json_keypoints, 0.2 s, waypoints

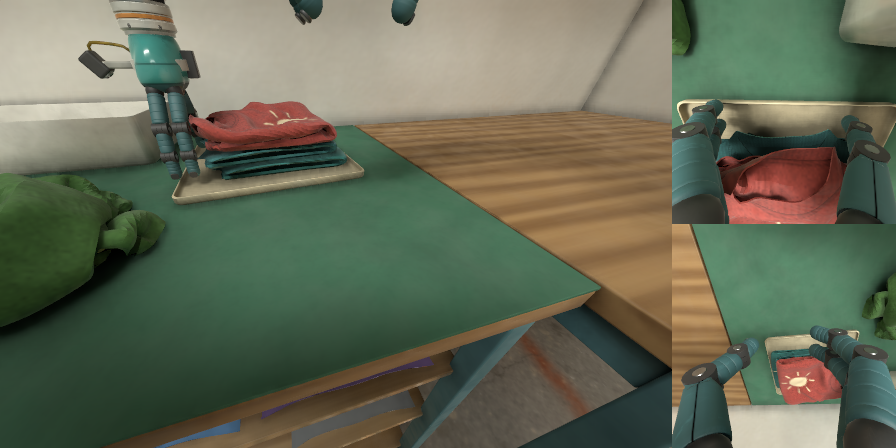R 407 15 189, 8 3 -100, -38 93 -1, 56, tips 0 -37 145, 12 36 147, -12 36 147. L 530 279 31, -1 0 -100, 92 40 -1, 126, tips 0 75 145, 12 -74 146, -12 -75 146. Base. Head 6 36. Camera 186 9 148, 81 8 -58, 10 -100 0
{"right": {"points": [397.3, 11.9, 308.4, 421.5, -20.2, 189.1, 392.9, 50.4, 188.6], "thumb": [0.0, -37.0, 145.5], "index": [11.5, 36.4, 146.6], "middle": [-11.5, 36.2, 147.0]}, "left": {"points": [531.1, 278.3, 151.0, 597.3, 307.8, 30.7, 463.1, 250.0, 31.4], "thumb": [0.0, 74.6, 145.3], "index": [11.5, -74.0, 146.5], "middle": [-11.5, -74.5, 146.3]}, "base": [0.0, 0.0, 0.000], "head": [0.099, 0.621]}

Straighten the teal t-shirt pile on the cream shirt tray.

{"right": {"points": [397.4, 11.8, 308.4, 421.5, -20.0, 189.0, 393.0, 50.2, 188.6], "index": [11.5, 36.6, 146.7], "middle": [-11.5, 36.2, 147.1]}, "left": {"points": [533.5, 275.2, 151.1, 599.6, 304.6, 30.7, 465.5, 246.8, 31.4], "thumb": [0.0, 74.5, 145.5], "index": [11.5, -73.7, 146.2], "middle": [-11.5, -73.4, 146.1]}, "base": [0.0, 0.1, 0.000]}
